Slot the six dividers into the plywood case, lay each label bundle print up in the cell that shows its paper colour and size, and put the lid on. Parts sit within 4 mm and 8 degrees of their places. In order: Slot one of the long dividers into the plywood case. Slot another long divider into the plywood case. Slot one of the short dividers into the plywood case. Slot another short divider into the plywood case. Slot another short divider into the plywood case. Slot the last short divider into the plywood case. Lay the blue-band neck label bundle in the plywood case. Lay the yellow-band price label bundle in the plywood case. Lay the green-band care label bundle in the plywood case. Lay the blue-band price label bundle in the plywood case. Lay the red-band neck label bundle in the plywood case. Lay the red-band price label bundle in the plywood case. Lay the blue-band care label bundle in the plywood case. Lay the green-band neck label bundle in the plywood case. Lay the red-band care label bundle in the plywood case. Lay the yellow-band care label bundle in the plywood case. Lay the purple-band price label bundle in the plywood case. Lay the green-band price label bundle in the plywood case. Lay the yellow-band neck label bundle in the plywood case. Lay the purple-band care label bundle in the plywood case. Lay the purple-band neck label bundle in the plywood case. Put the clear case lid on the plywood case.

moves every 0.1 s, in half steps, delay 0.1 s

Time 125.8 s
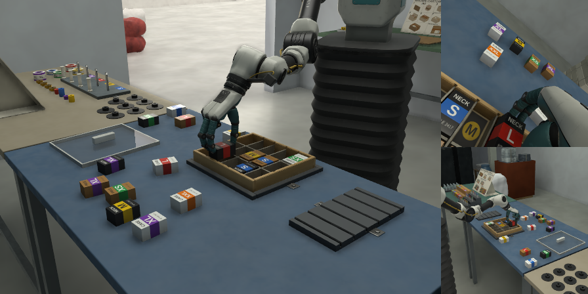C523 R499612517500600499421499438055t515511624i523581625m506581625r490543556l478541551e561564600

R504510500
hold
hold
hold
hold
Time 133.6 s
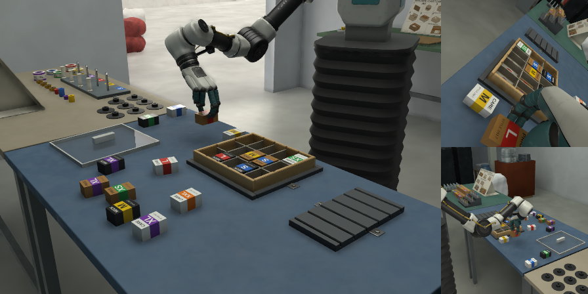C523 R490606566500600499563500422033t515522624i523570625m506570625r490541557l479540552e528569639

R564496399
R564496399i500492499r500502499l500501499
R562496399500502500500
R562496399
R559500407499502503500
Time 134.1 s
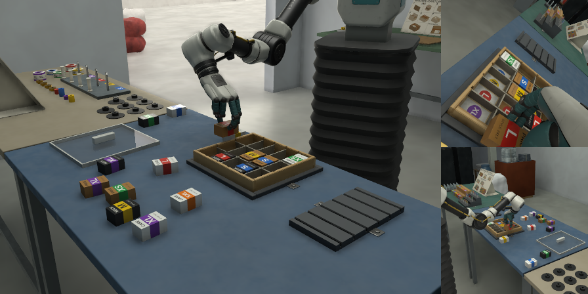C523 R505606540501600500562500422033t515522624i524570626m507570625r490543556l478542551e540566615

R551506421
R537508445
R520502473
hold
hold
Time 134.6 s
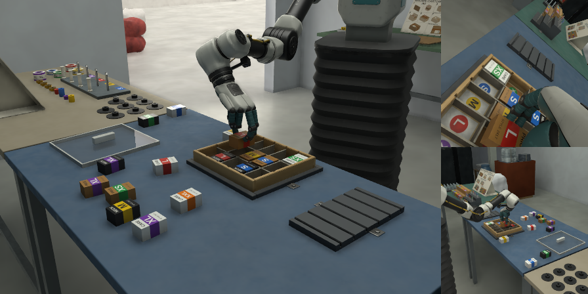C523 R512608528499600500562500422033t515522624i524570626m507570625r490543556l478542551e545562606

Rt502515497
hold
R502500499499502498500
R501506497501506497500
R502518499
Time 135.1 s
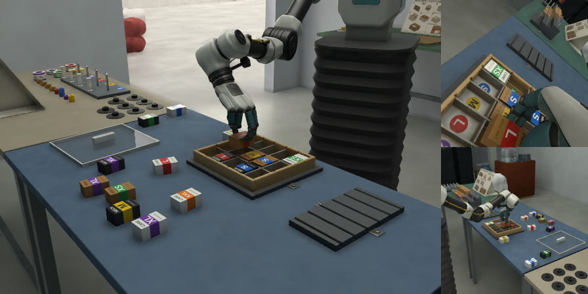C523 R512609528500600500561499420033t516522624i524570626m507570625r490543556l478542551e545561606

R503528501
R503530501
R503522501
R504510500
hold
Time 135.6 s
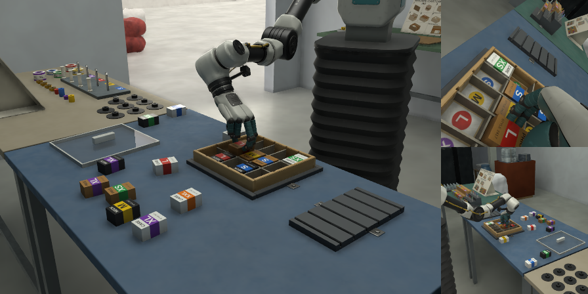C523 R512615528501600500560500420033t516522624i524570626m507570625r490543556l478542551e545561606

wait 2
Rt501507499i499496499m500497499
R503492501t501500500i500499500m500499500
R503490501t500498500i500502500m500502500
R500484504t500496500i500504500m500505500
R490470525t499494500i500509500m500508500r500499502l500499501
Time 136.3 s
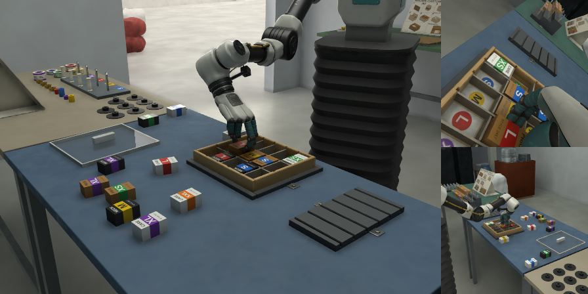C523 R512615528501600500560500420037t516520625i524571626m507572625r490543556l478542551e546561606

R478458549r500497503l501497503
R463466576t499497500i500504500m500503500r500498506l500499504
R453480595r500499504l500499503
R447492604r500500503l500500506
R447496604500498500500t500501500r500501504
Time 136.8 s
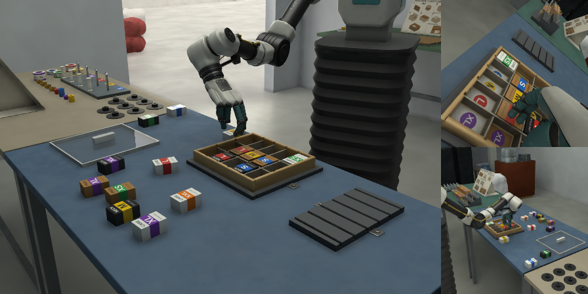C523 R502608546500600500560500420049t515515625i524579626m507578625r490540561l478540555e538569622

R447498604
R448498605r500500502
R448496605r500500502
R448496605r500499501
R448496605500498500500r500499501
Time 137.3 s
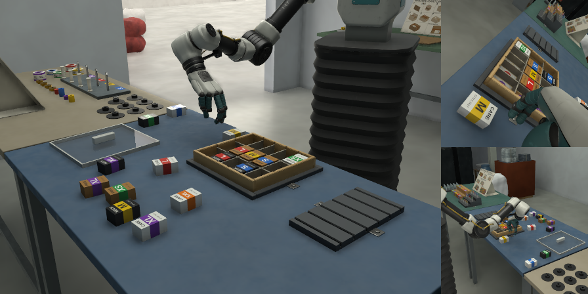C523 R489608572500600500560500420048t515515625i524579626m507578625r490541565l478540559e526570646

R448498605
R448498605
R447498604
R447496604
R448496605
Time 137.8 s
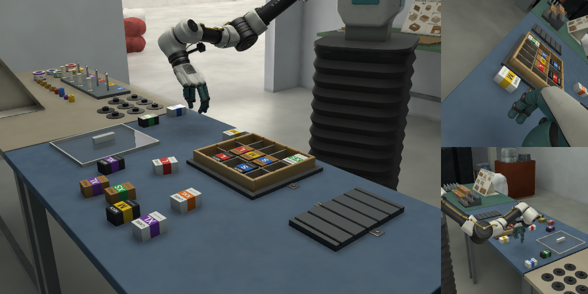C523 R476609598500600499561500421048t515515625i524579626m507578625r490540566l478540559e517559669

R448496605500498500500
R447498604
R447498604
R449498601
R456504592
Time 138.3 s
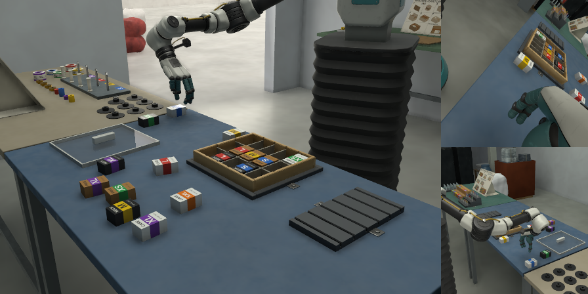C523 R462609624500600499562499421048t515515625i524579626m507578625r490540566l478540559e512546682

R465508576
R482506543
hold
hold
hold
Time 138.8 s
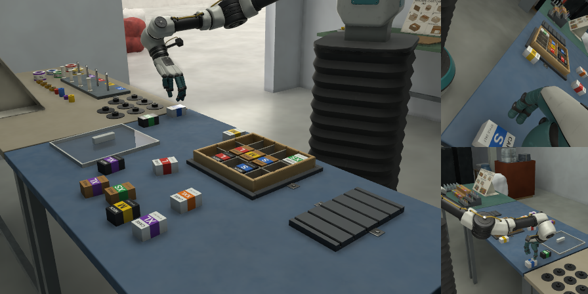C523 R457610634500600499562499421048t515515625i524579626m507578625r490540566l478540559e511544682

hold
R504520499
R504540499
R507550497
R506540498
